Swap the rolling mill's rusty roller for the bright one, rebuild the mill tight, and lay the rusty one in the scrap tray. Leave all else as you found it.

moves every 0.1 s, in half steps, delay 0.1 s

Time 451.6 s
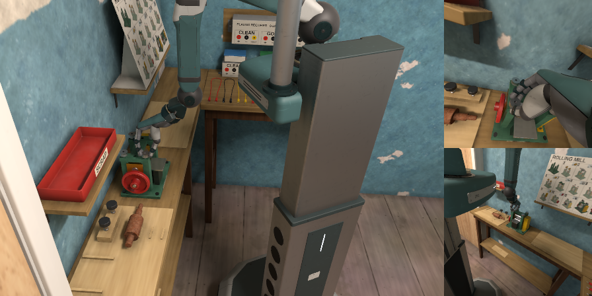C535 R444676496484592465408500540015t510531624i526559626m508564626e489541507

Rt500496500i500505500m500506500
R502502501t503492500i500511499m500511500
Rt504494500i499511498m499511500
Rt505497500i498506499m498509500
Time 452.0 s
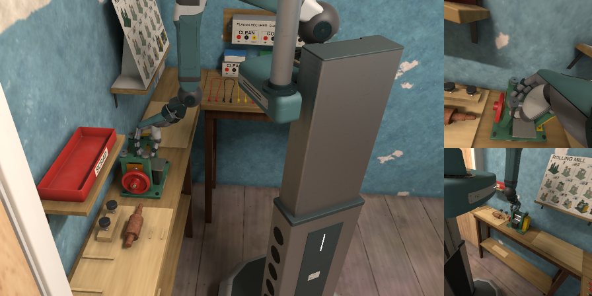C535 R445676497485592465409500540026t510526624i526565626m508569625e489542508

Ri498501500
hold
R498502499502496500500
R497502497516482496500i500499500
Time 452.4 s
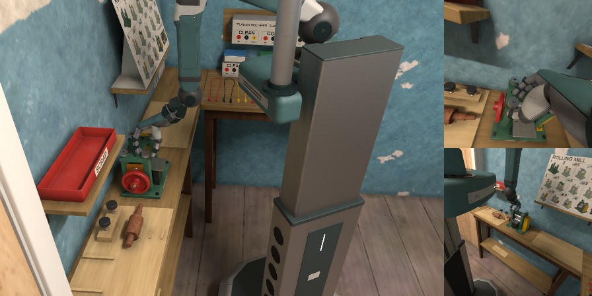C535 R445676497484592465408500540035t514523624i524571625m506575624e489541508

R497500495529466491500m500502501
R496500493537456491500m500501502
R496500491539450492500m500499501
R498498490538446497500m500498501
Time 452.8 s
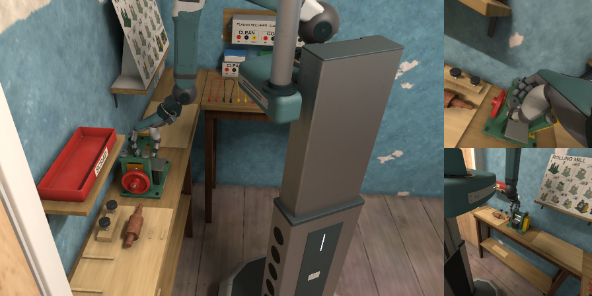C535 R444677497495598480402499519035t515523624i524570625m506576625e491539507

R500498492537446501500
R502500491538446505500m501496500
R504502493537446509500m501496499
R506502492536450514500
